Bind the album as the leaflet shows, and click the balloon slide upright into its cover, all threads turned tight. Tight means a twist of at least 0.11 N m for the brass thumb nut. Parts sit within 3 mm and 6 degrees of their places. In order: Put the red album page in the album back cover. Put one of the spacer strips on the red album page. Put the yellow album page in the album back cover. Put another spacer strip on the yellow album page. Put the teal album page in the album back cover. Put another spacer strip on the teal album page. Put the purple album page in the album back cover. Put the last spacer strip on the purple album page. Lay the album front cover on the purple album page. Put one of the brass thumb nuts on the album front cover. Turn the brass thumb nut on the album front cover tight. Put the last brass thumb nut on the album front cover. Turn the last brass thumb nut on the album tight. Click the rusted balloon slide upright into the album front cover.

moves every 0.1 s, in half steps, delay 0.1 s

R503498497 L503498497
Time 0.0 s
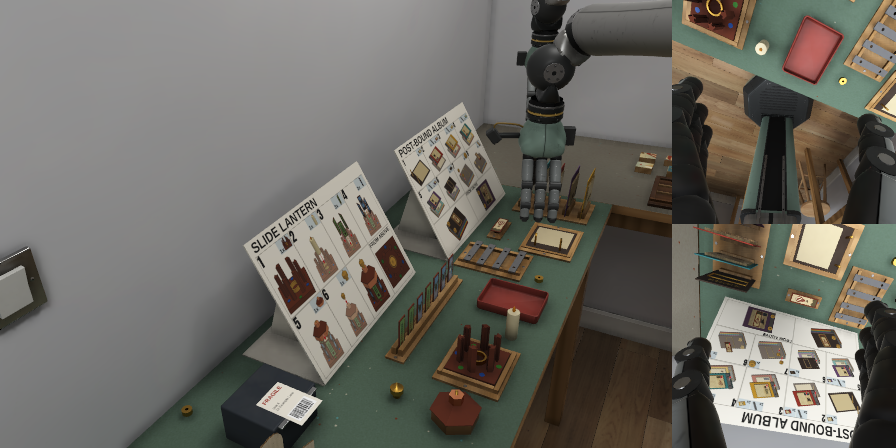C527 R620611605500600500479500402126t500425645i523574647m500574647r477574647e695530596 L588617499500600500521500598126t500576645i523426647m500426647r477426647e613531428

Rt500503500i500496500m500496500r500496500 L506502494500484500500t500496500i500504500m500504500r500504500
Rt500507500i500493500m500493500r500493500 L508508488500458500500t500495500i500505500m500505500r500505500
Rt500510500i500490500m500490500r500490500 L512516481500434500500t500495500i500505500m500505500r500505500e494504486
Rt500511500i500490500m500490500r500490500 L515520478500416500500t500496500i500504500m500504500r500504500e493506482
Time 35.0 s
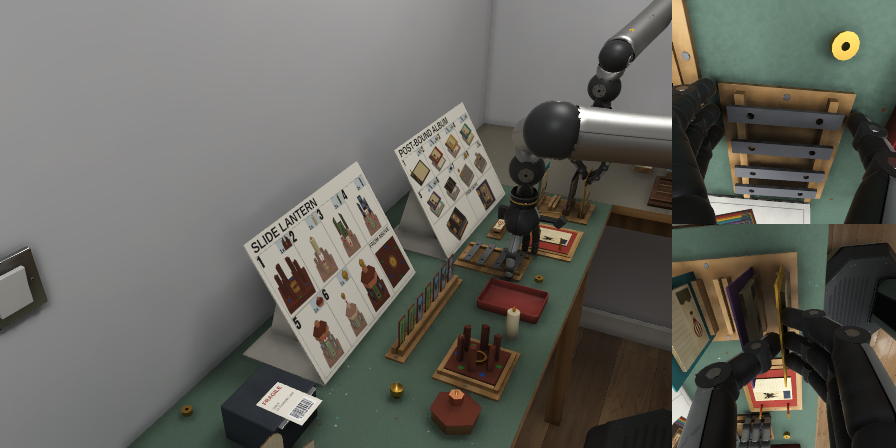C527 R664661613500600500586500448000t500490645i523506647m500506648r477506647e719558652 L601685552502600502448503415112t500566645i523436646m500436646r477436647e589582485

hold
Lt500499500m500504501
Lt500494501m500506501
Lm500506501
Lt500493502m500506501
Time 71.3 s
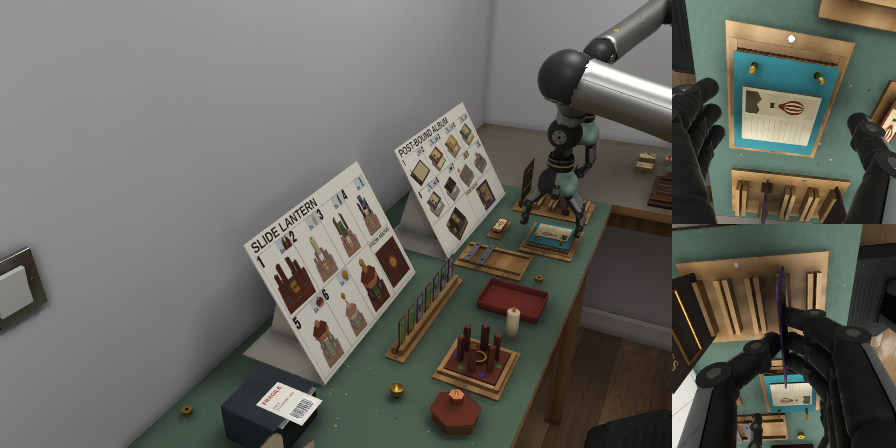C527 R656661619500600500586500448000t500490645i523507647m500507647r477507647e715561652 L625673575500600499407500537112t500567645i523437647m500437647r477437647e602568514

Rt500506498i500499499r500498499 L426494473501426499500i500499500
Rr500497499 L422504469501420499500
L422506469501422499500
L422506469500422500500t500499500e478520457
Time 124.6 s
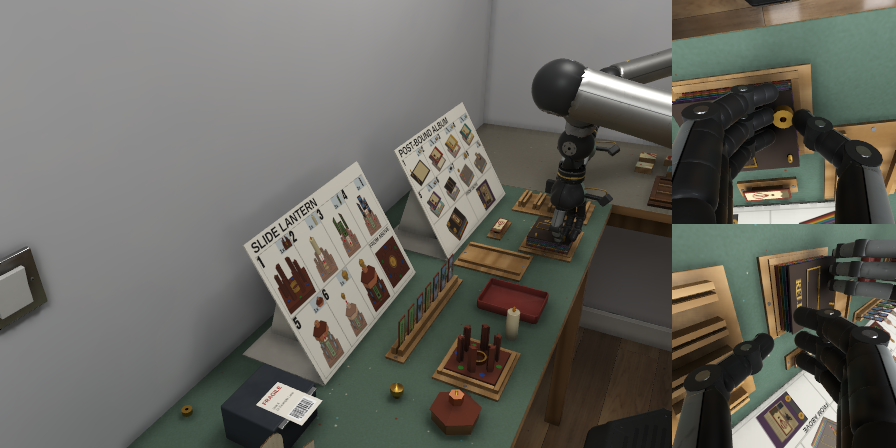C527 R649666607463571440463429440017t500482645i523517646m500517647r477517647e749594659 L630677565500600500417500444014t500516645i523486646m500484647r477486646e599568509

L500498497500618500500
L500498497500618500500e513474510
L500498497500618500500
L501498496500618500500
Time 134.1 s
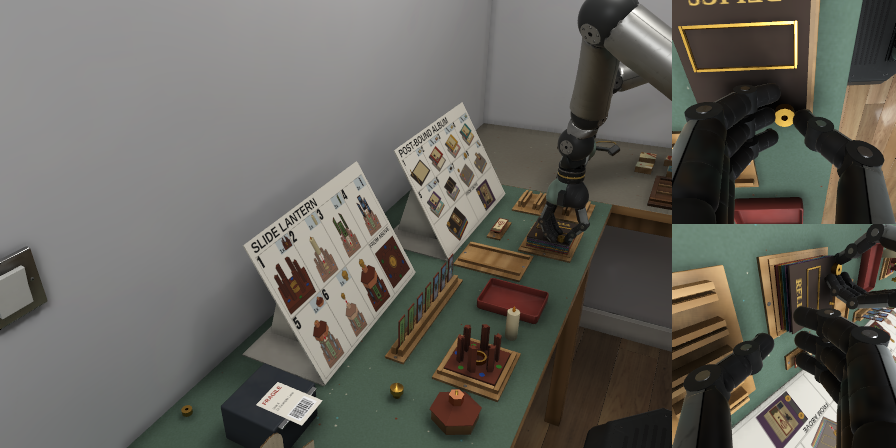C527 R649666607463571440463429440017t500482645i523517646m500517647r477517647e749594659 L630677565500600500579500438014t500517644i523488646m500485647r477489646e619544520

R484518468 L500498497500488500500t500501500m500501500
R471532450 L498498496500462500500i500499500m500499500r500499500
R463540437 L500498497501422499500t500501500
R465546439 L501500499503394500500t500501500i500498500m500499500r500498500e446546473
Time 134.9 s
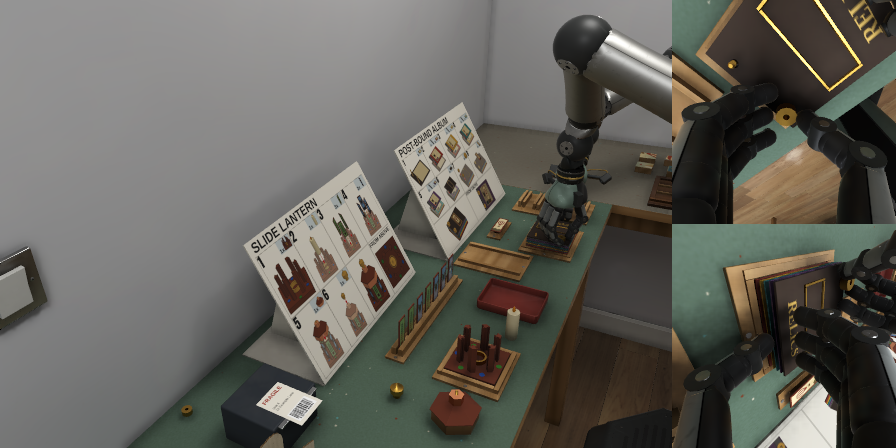C527 R639681592463571440463429440017t500482645i523517646m500517647r477517647e733602659 L630677565500600500593500538022t500521645i523485646m500482647r477486646e605556513

L503498497500388500500t500501500i500498500r500498500
L500500497501388501500t500499500i500497501r500496501
L500500497500388500500e487524493
L500498497500388500500m500500499
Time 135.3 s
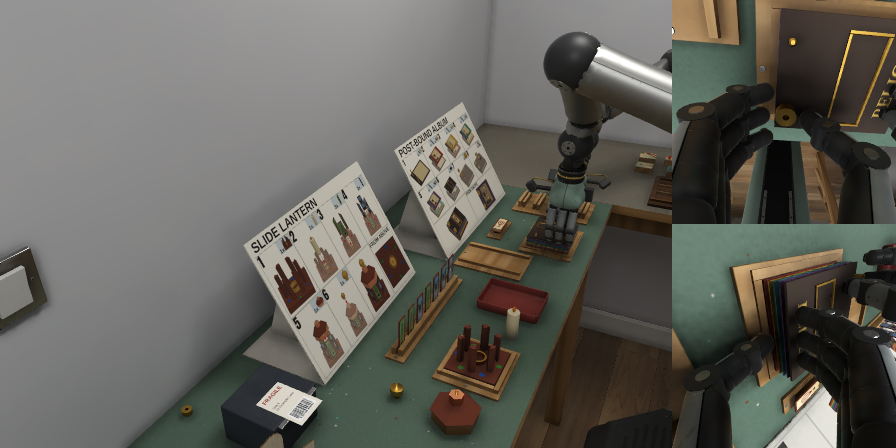C527 R639682592463570440464429440018t500482645i523518647m500518647r477518647e733603659 L630677565500600500533500594025t500522645i523482646m500480647r477482646e602562511

Ri500498500m500498499r500499499 L501498499500386500500r500498500
L503500497500386500500i500499500
Rr500498499 L503500497500388500500r500499500e490524496
L501498499500388500500
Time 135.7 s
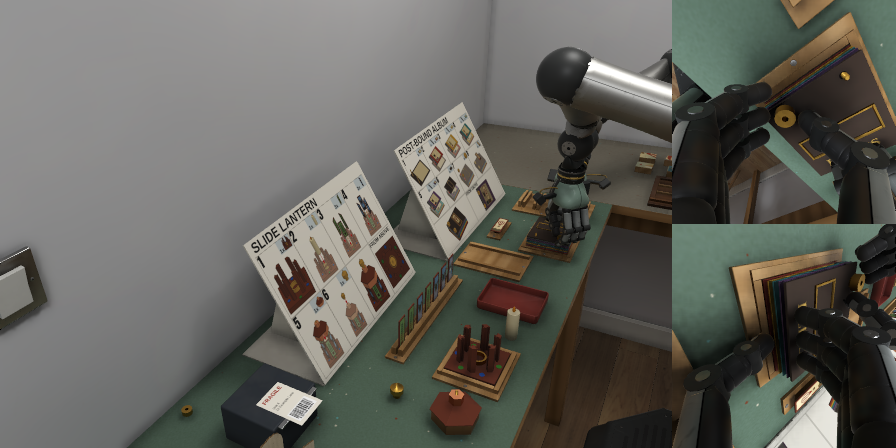C527 R639682592463570440464429440018t500482645i523518647m500518647r477518646e733603659 L630677565500600500451500587024t500522645i523480647m500480646r477480646e599568509

Ri500498500 L501498499499386501500
Rm500498499r500499500 L500500497500388500500e497512500
L501498499500388500500
Ri500497500 L501498499500388500500
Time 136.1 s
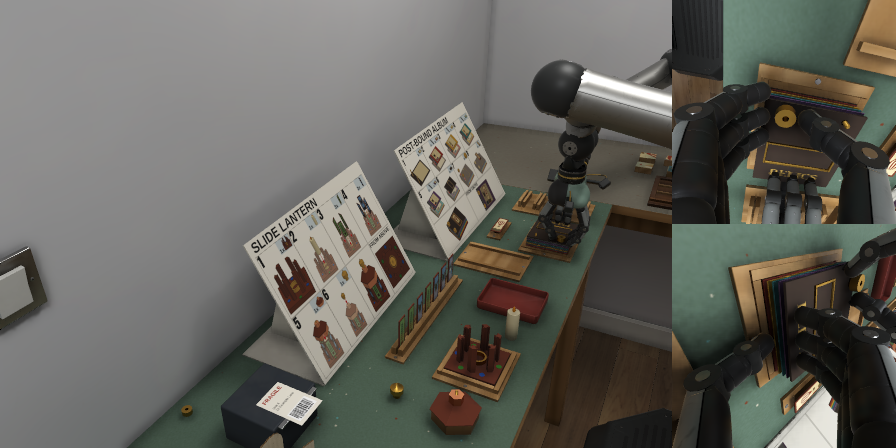C527 R639682592463570440464429440017t500482645i523518647m500517646r477517646e733603659 L630677565500600500402500521024t500522645i523480647m500480646r477480646e597572508

Rm500498500r500498500 L500500497500388500500e494526497
L499500499500386500500
Rm500498500 L501498499500386500500e499502499
L500498497500386500500e503494503
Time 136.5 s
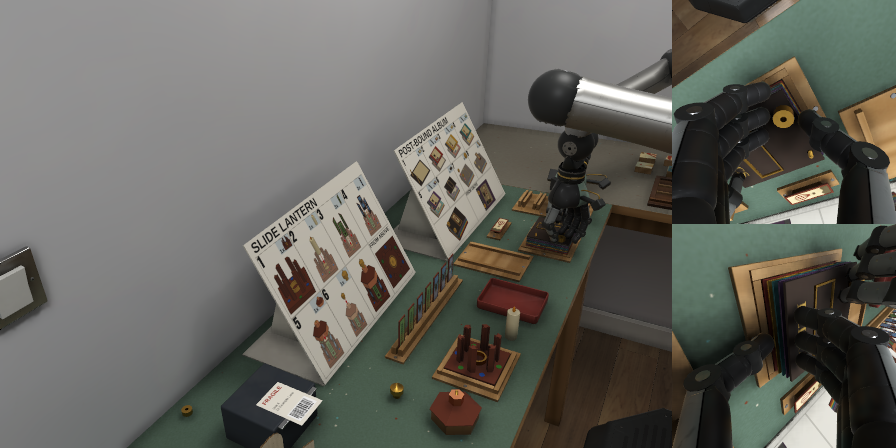C527 R639682592463570439464429440017t500482645i523517647m500517646r477517647e733603659 L630677565500600500420500441024t500522645i523480647m500480646r477480646e596575507

Rm500498500 L500498497500386500500
Ri500497499r500499500 L501498499500386500500e499512501
L500500497500386500500
L500498497500414500500e499510499
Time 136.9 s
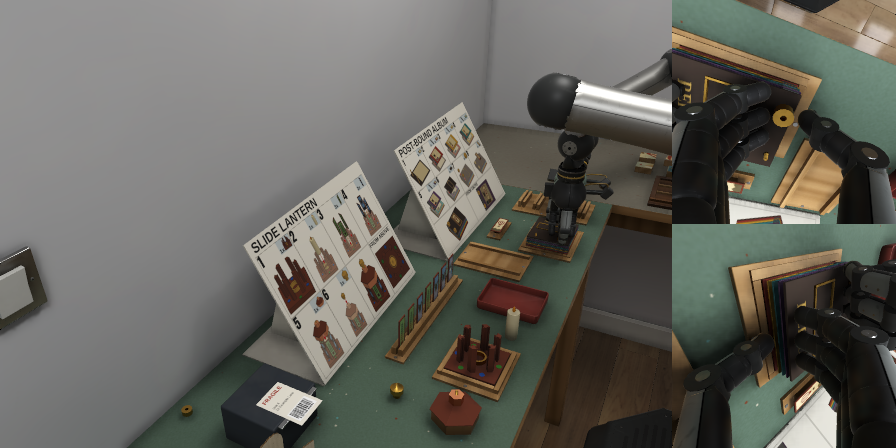C527 R639682592463570440464429440017t500482645i523517647m500517647r477517647e733603659 L630677565500600500492500400024t500522645i523480647m500480646r477480646e596577507

L500500497500458500500
hold
hold
L500498497500500500500
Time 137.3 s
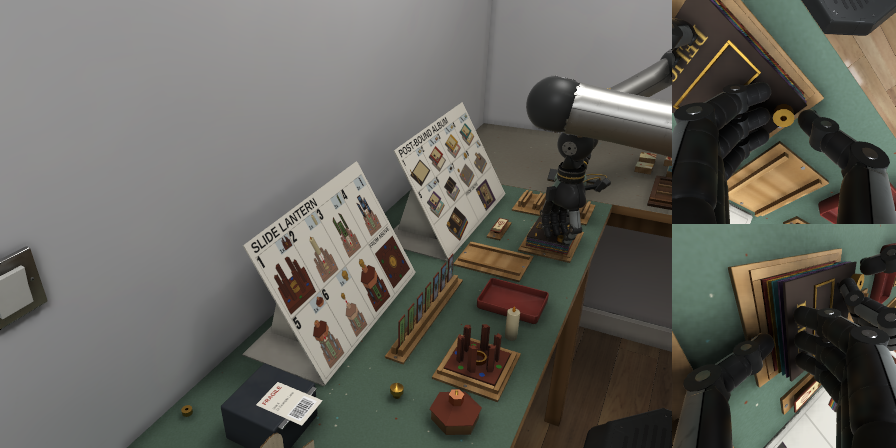C527 R639682592463570440464429440017t500482645i523517647m500517647r477517647e733603659 L630677565500600500521500402024t500522645i523480647m500480646r477480646e596578507

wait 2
Lt500497500i500504500m500503500r500503500
Lt500495500i500505500m500504500r500504500
Li500505500m500504500r500505500
Lt500495500i500506500m500504500r500505500
Ri500497498m500499500 Lt500496500m500504500r500505500
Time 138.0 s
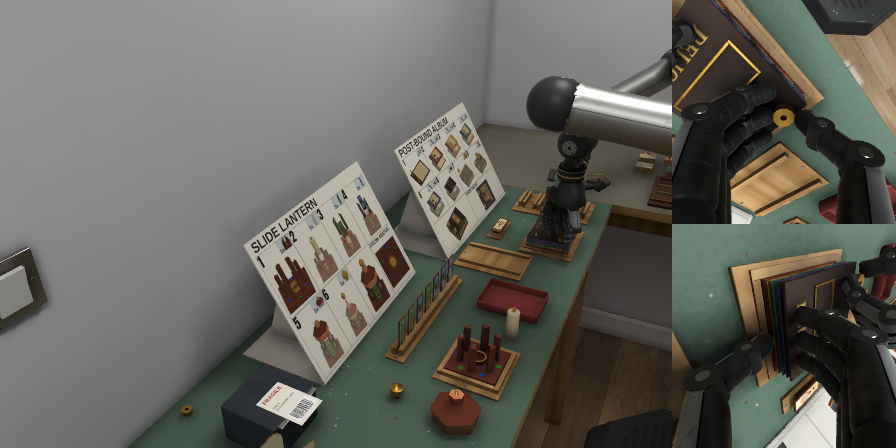C527 R639682592463570440464429440017t500482645i523517647m500517647r477517647e733603659 L630677565500600500521500402016t500517645i523485647m500484646r477484646e596578507

Lt500500501i500501500m500499500r500501500
Lt500490496i500505498m500505498r500504498
Ri500497499 Lt500479489i500510495m500511495r500509496
L501500499501526501500t500473485i500514494m500516494r500513495
L501498499501570501500t500476487i500510496r500510496
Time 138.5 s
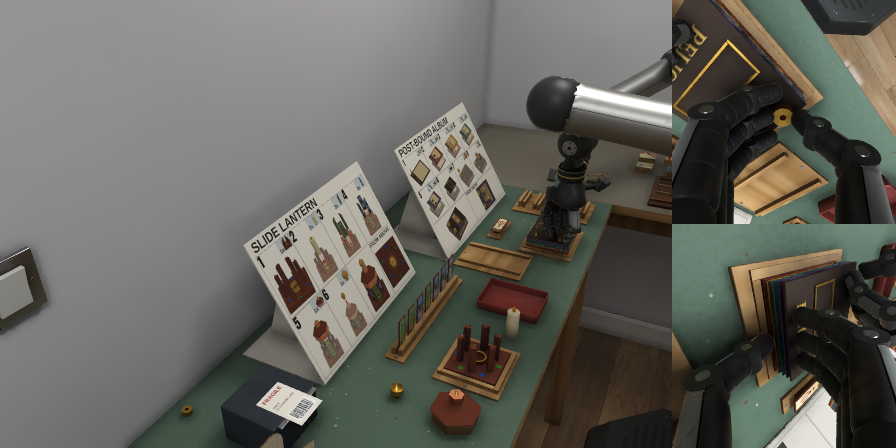C527 R639682592462570440464429440017t500482645i523517646m500517647r477517647e733603659 L630677565500600500519500402012t500513644i523493644m500483646r477492644e596577507

Ri500497500 L501498501500604500500t500477487i500507497m500519492r500507497e507476507
L502498504500614500500t500480490i500503499m500522492r500503499
Ri500498500 L501502501500616500500t500486493i500501500m500517494r500501500
L504502501501616499500t500488494i500498501m500516494r500498501e510478510
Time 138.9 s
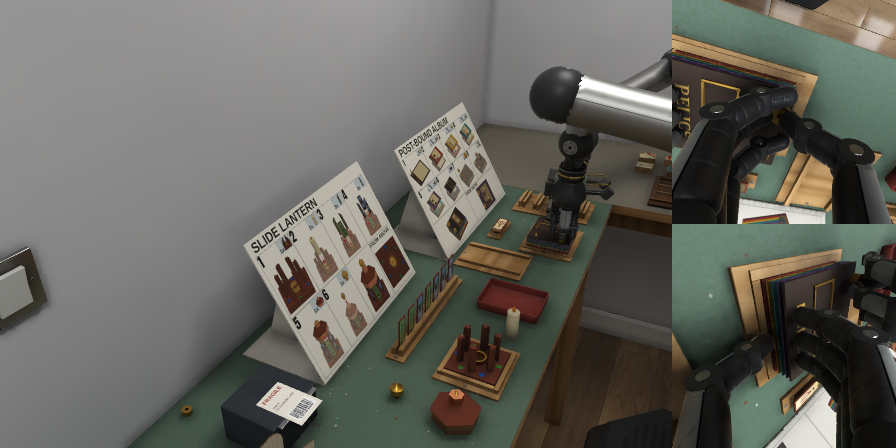C527 R639682592463570440464429440017t500482645i523517646m500517647r477517647e733603659 L630677565499600500448499415004t500505640i523502641m500483647r477500641e597572508

Ri500498500r500499499 L503504500500616497500t500491496i500497502m500514495r500497502
L504504498500616497500t500493497i500496502m500513496r500496502
L506504497501618499500t500496498i500496502m500511496r500496502e513478510
R501502499501500499500 L506504497500618500500t500497499i500496502m500510497r500496502
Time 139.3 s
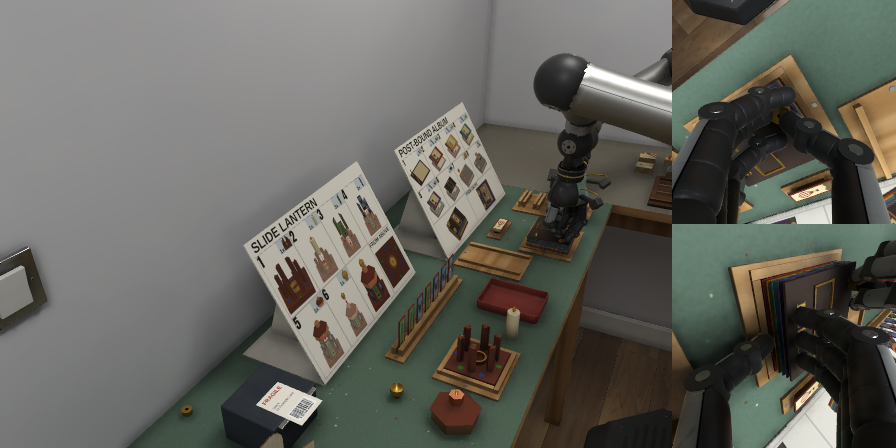C527 R639682592463570439464429440017t500482645i523517646m500517647r477517646e733603659 L630677565500600500401500484005t500505640i523499643m500483647r477497643e600566510

L504504496500616500500t500498500i500496502m500509497r500496502
Ri500498500 L503504494499616499500t500499500e513478510
Rm500498499 L503504494499616499500
L501506493499616499500t500499500i500498500m500508497r500498500e516474510
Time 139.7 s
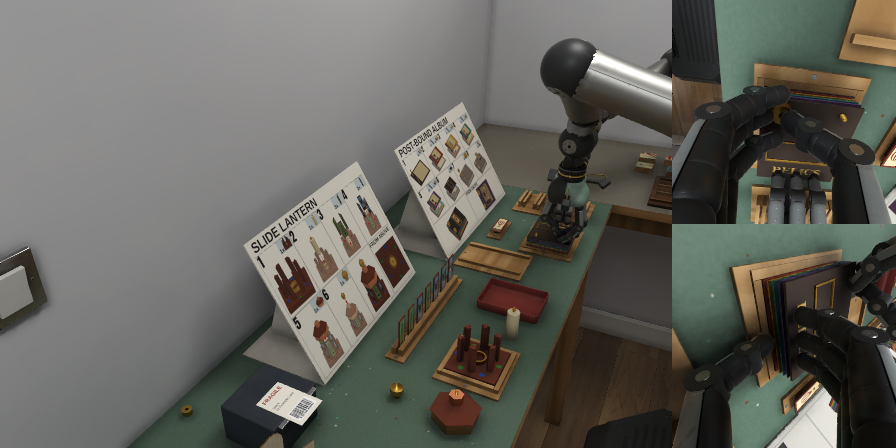C527 R640682592463570439463429440017t500482645i523517646m500517647r477517646e733603659 L630676565499600500424499565005t500507641i523495644m500484647r477493645e603561512

L501506493499618499500t500500501
L498506493500616500500t500499500m500507498
Rr500500501 L498506493500616500500t500497499i500501500m500507498r500501500e519478512
L498506493499614499500t500495498m500508497
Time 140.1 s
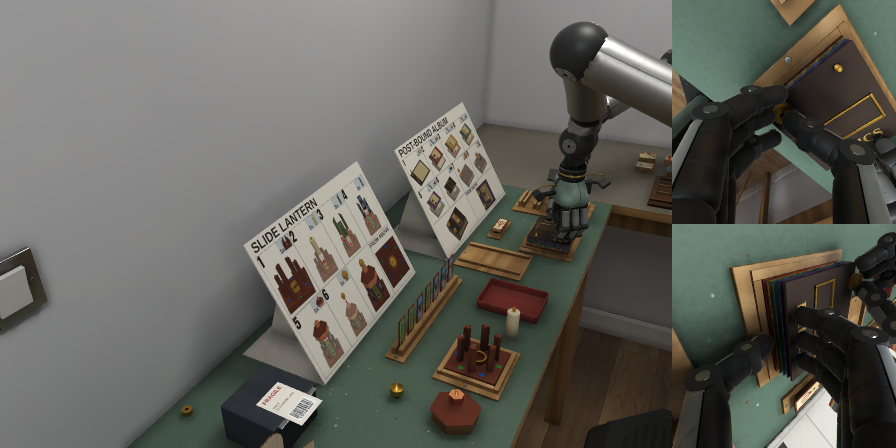C527 R640682592463570439463429440017t500482645i523517647m500517647r477517646e733603659 L631676565500600501500499600005t500508642i523493644m500485647r477492645e607554513

Ri500498500 L498506493497616500500t500494498
L497506494499616501500e509496511
R501502496r500499500 L497506494500616500500t500495498m500507498
L497506494500614500500e497508503
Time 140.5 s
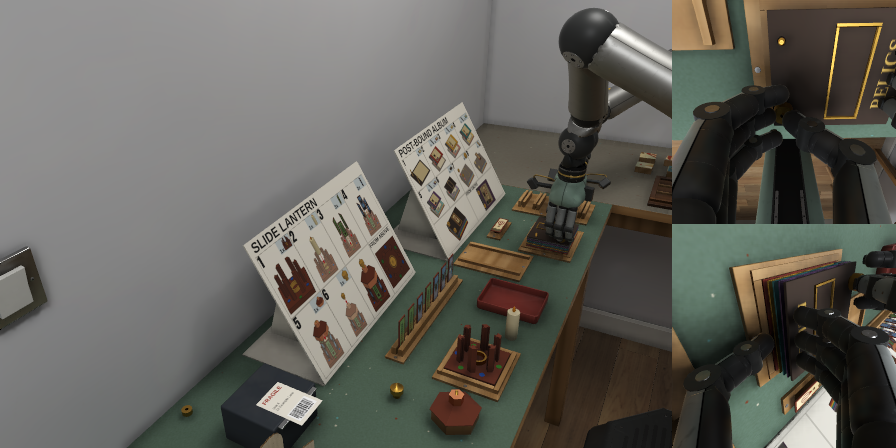C527 R640682592463570440463429440017t500482645i523517647m500517646r477517647e733603659 L631676565500600501576499565004t500508642i523495644m500486646r477493645e609551515

L497506494499616501500t500497499i500499500m500506498r500499500
L498506496499616501500
L498506496499616501500t500497499
Rr500499499 L498506496500618500500
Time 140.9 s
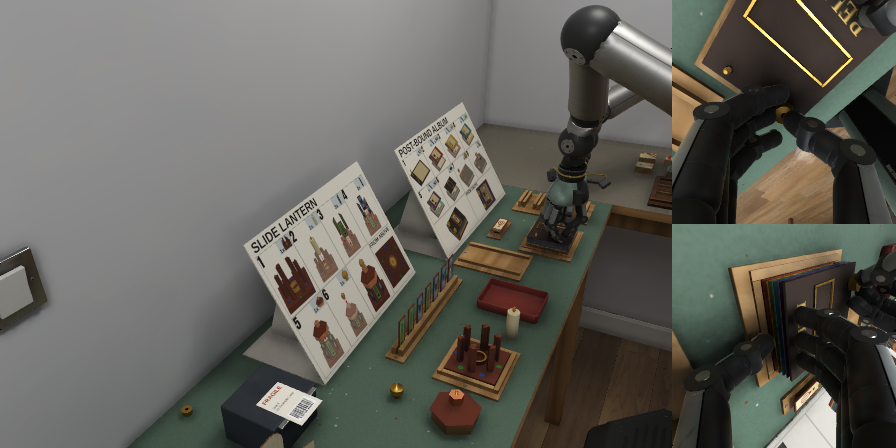C527 R640682592463570440463429440017t500482645i523517647m500517646r477517647e733603659 L631676565500600500599500486005t500508642i523494644m500486647r477492645e612549516

Rm500499500 L497506494500590500500t500496499
L497506494500544500500t500495498i500501500r500501500
Lm500507498
hold
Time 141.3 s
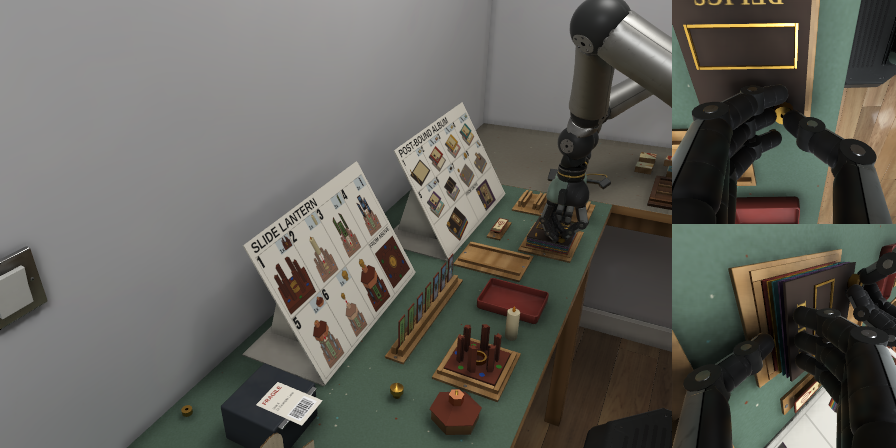C527 R640682592463570439463429440017t500482645i523517647m500517646r477517646e733603659 L631676565501600500579500438005t500508642i523494644m500486647r477492645e614547517

L498506496500500503500m500506498
Lt500496499
Lt500497499i500499500r500499500
Rr500500501 L497506497500496500500t500498499i500498500m500505498r500498500
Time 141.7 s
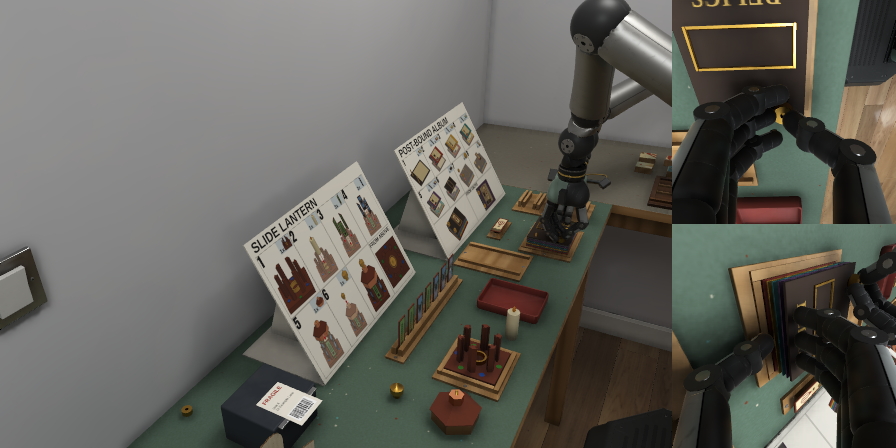C527 R640682592463570439463429440017t500482645i523517647m500517646r477517646e733603659 L631676565500600500579500438005t500508642i523495644m500486647r477493645e614546518

R500496497 L497506497500488500500t500504501i500493501m500501499r500494501
L498506496500462500500t500511503i500488502m500496500r500489502
R500496497m500500501 L498506496499424501500t500513503i500487502m500494500r500489502
Rm500501500 L501506496499396501500t500515503m500494500
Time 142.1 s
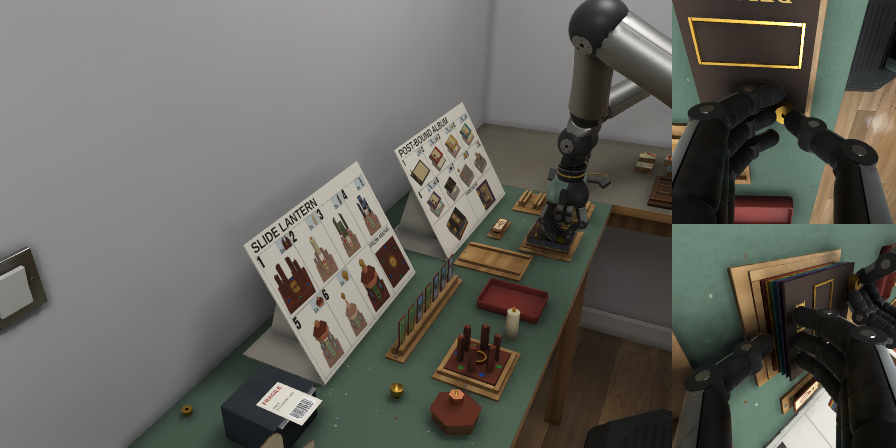C527 R640682592463571440463429440016t500482645i523516647m500516646r477517647e733603659 L630676565500600500590500457008t500510642i523487646m500484646r477486646e612549516

R501498499i500500499 L503506497501388501500t500515504e477528492
Ri500501500 L504506498501386501500t500516504
Rr500500499 L504504498500384500500t500512503
L503500497500386500500t500502501
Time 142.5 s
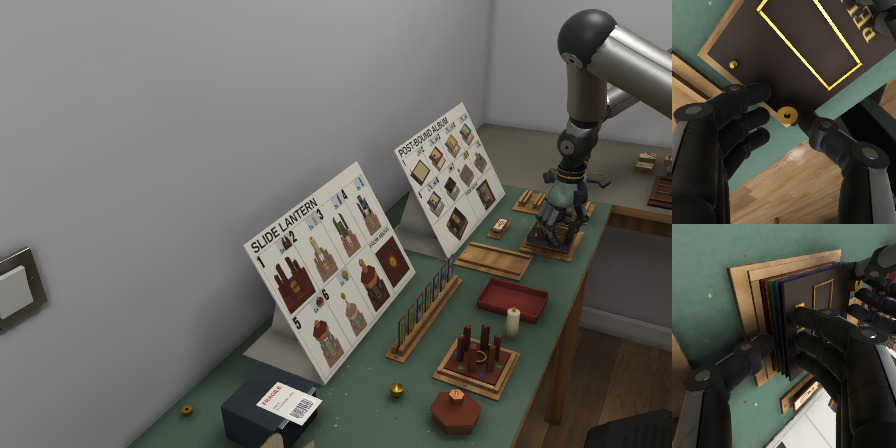C527 R640682592463571440463429440017t500482645i523516646m500517646r477517647e733603659 L630677565500600500593500537027t500525645i523480647m500480646r477480647e607555514

Ri500501500 L500500497501386501500t500497500e483526492
L500500497501386501500t500495499
L503498497500386500500t500496499
L501498499500414500500
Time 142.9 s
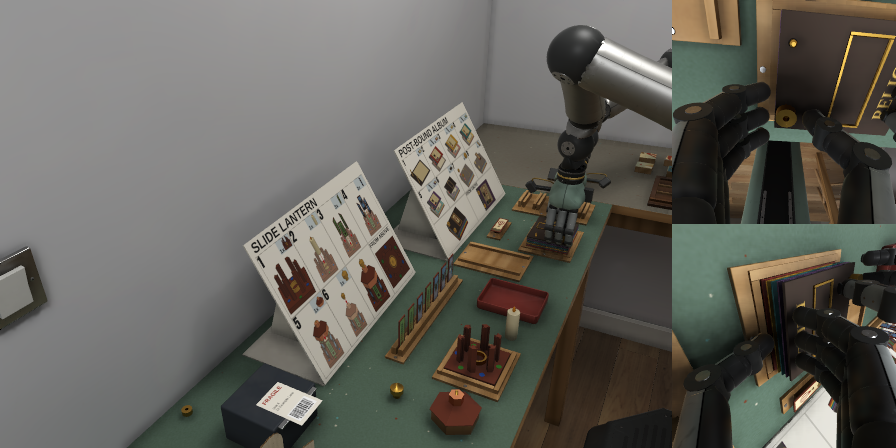C527 R640681592463571440463429440017t500482645i523517646m500517646r477517646e733603659 L630677565500600501533500594027t500524645i523480647m500479646r477480647e603560511

L501500499500456500500
Lt500499500
hold
hold
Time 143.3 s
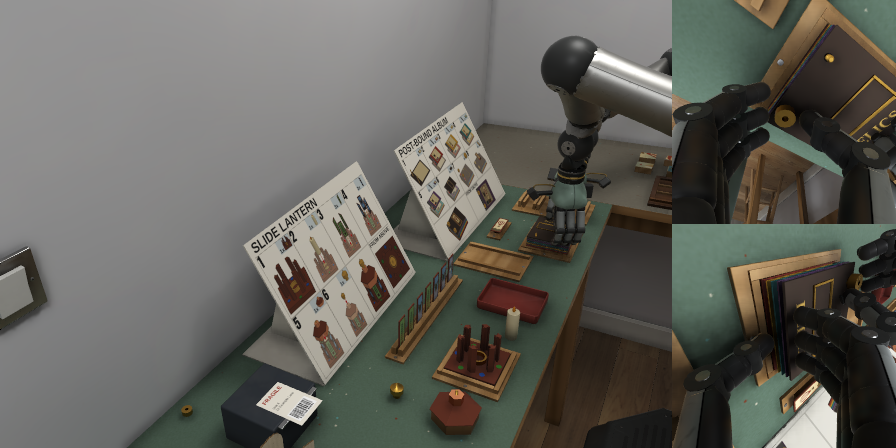C527 R640681592463571440463429440017t500482645i523517646m500517646r477517646e733603659 L630677565500600500504500600025t500522645i523480647m500479646r477480647e602562511

Lt500497500i500503500m500503500r500504500
Lt500495500i500505500m500504500r500505500
Lt500495500i500505500r500505500
Lt500495500i500505500m500504500r500505500
Lt500499500i500505500m500504500r500504500
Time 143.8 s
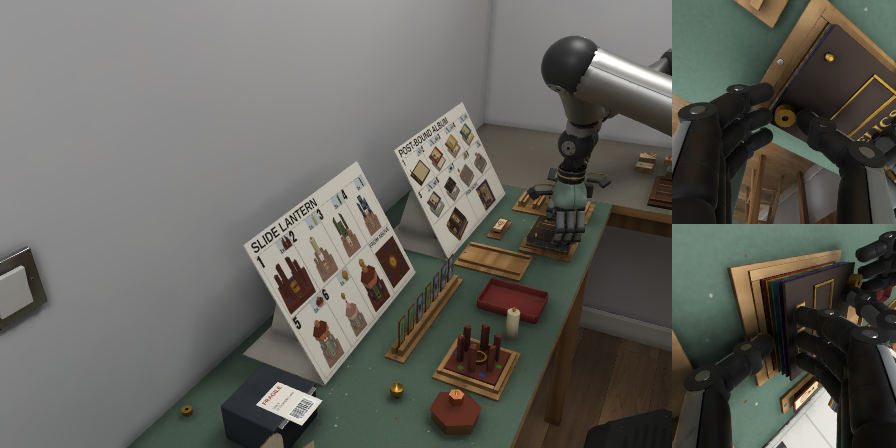C527 R640681592463571440463429440017t500482645i523517646m500517646r477517646e733603659 L630677565500600500504500600018t500519645i523484647m500483646r477485647e602562511

Lt500501500m500504501
Lt500494498i500502499m500502499r500502499
Lt500481492i500507497m500507497r500508497
Lt500471485i500512494m500513494r500513494
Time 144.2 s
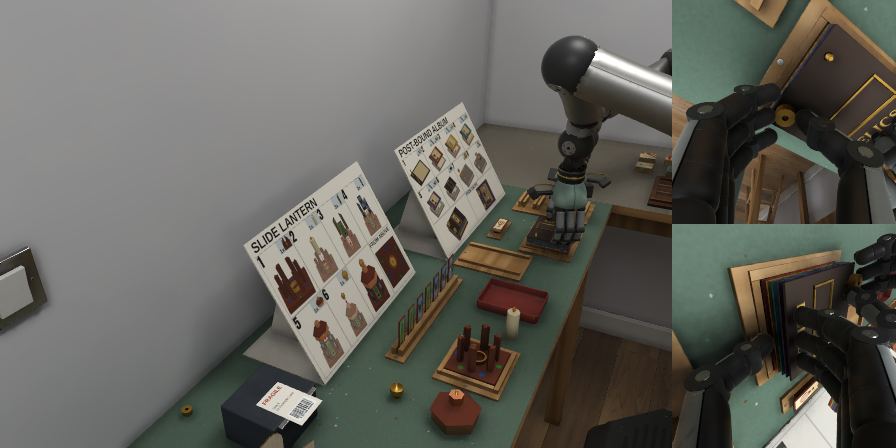C527 R640681592463571440463429440017t500482645i523517646m500517646r477517646e733603659 L630677565500600500504500600015t500517645i523489646m500485646r477489646e602562511

Lt500470483i500513494m500515493r500513494
L501500493500524500500t500474486m500519493r500509496
L501500490500566500500t500480490i500504499m500521492e513484510
L503502491499596501500i500500501m500517494r500501501e519476515
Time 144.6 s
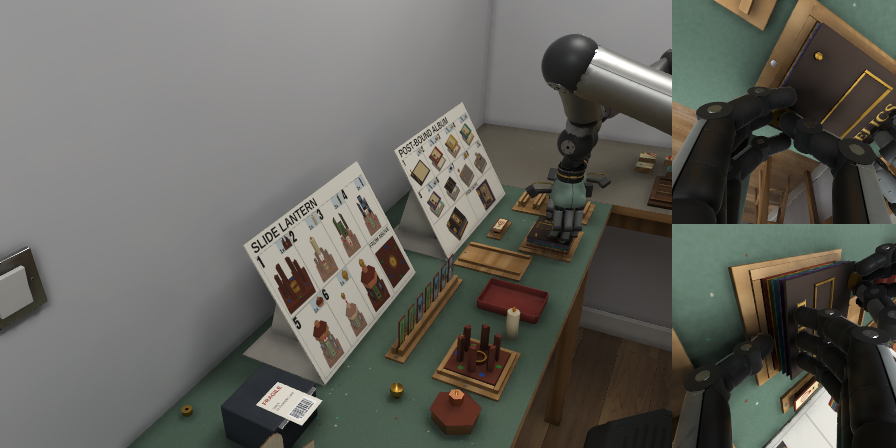C527 R640682592463571440463429440017t500482645i523517647m500517646r477517646e733603659 L630677566500600501525499597004t500505640i523501640m500484646r477502640e603560511

L504502490497606500500t500487494i500498502m500514495r500498502e519478515
L505504491497608500500t500490495i500496502m500511496r500496502e517480514
L505504489497606500500t500493497i500495502m500509497r500495502e517480514
L503504486497606500500t500497499i500494503m500505499r500494503e520480514
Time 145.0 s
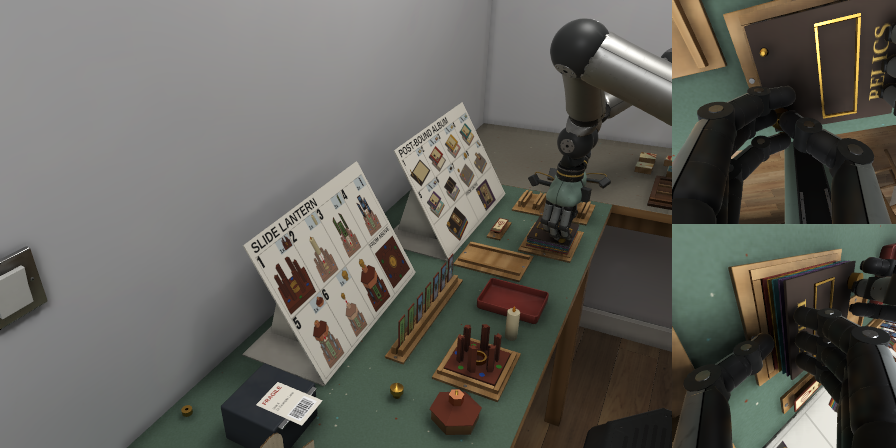C527 R640682592463571440463429440017t500482645i523517647m500517646r477517646e733602659 L630676567499600501586500551001t500506641i523498642m500487646r477499642e607554514

L503506486497606500500t500499500i500494502m500504499r500494502e520482514
L501506484497584500500t500501501i500495502m500502500r500495502e514486511
L498506484497542500500t500502501i500496501m500501500r500496501e507496507
Lt500502501
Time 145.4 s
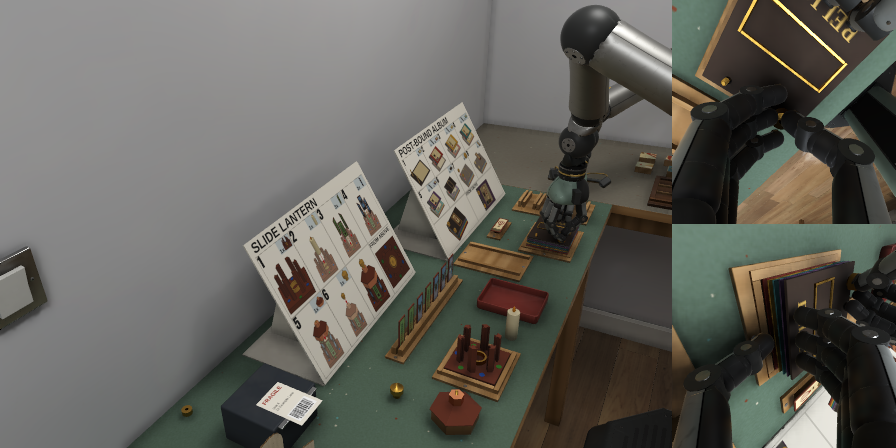C527 R640681592463571440463429440017t500482645i523517647m500517646r477517646e733603659 L631676566500600501600500497003t500508642i523492645m500487646r477493645e611550516

hold
Lt500499499i500501500m500502499r500501500
Lt500496499m500503499
L498508487497518500500t500494498i500503499m500504499r500503499
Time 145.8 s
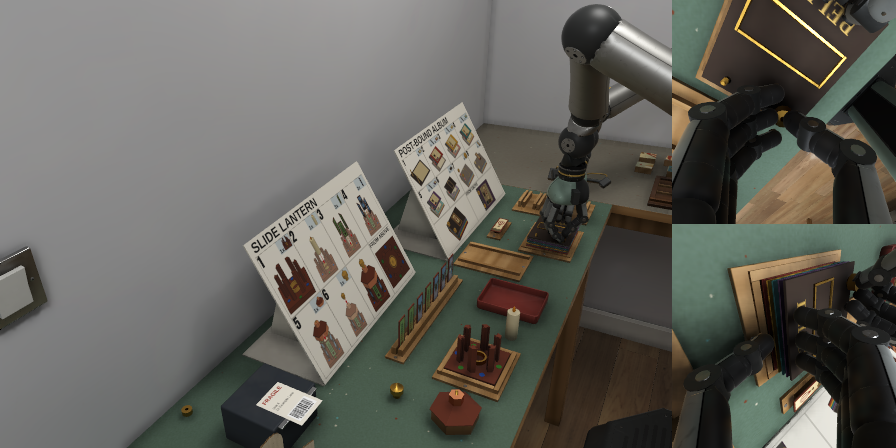C527 R640681592463571440463429440017t500482645i523517646m500517646r477517646e733603659 L631676566500600501600500496003t500509642i523492645m500487646r477493645e611550516

L497508489497550500500t500493497i500503499m500505498r500503499
L497508489499554501500
L497508489499530501500t500495498i500501500
L494508489499510501500m500504499r500499500
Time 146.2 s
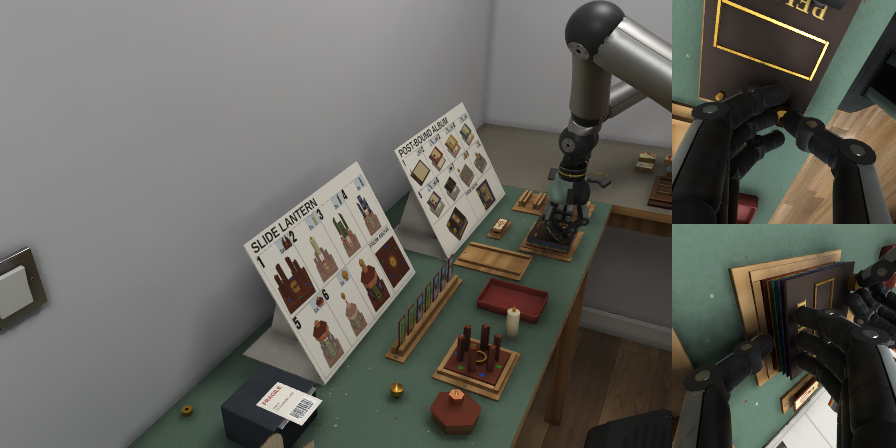C527 R640681592463571440463429440017t500482645i523517646m500517646r477517646e733603659 L631676566500600501595500468003t500508641i523494644m500487645r477495644e612549516

Lt500498499i500499500m500503499
Lt500497499
L496508490t500496499m500504499
hold
Lt500495498i500501500m500505499r500501500
Lt500494498
Lt500493497r500502499
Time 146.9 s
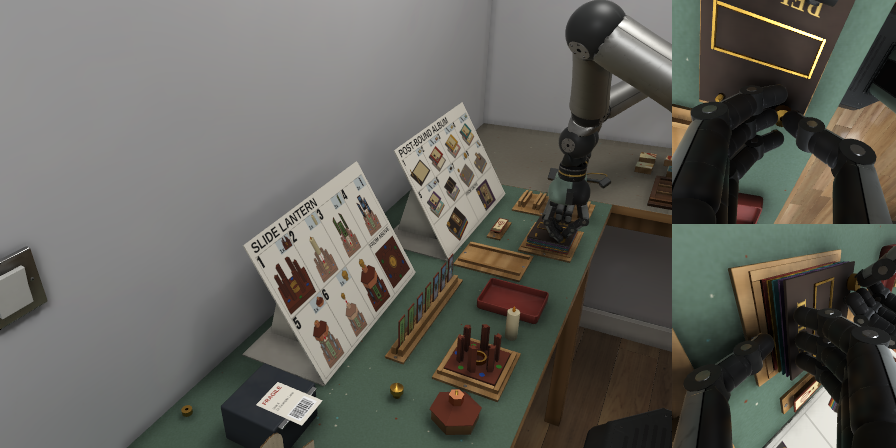C527 R640681592463571440463429440017t500482645i523517646m500517646r477517646e733603659 L631676566500600501594500467003t500508642i523494644m500487645r477495644e612549516

L496508490499496501500t500494498r500500499
L496508490499490501500t500502500i500495501m500501500r500495501
L496508490499466501500t500511503i500488502m500495501r500487503
L496510490499428501500t500514503i500486502m500493501r500485503
L497510492500402500500t500515504m500492502e480528495
